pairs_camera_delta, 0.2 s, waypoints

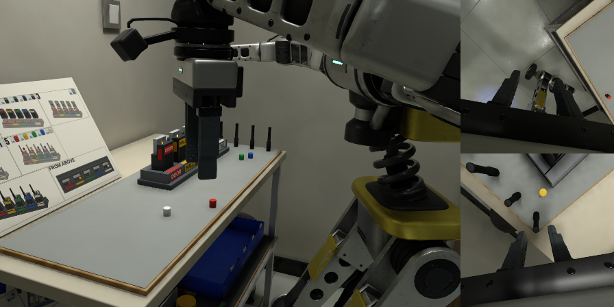R -89 -144 1404, -4 96 28, -77 15 -62, 34. L -36 8 468, -4 96 28, -32 -28 91, 54. Base. Camera 1180, 4 -96 -28

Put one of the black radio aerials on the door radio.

R: position x=+0 y=+12 z=+3 rotation rx=+0.1 ry=+0.0 rz=+0.0 | L: position x=+0 y=+0 z=+0
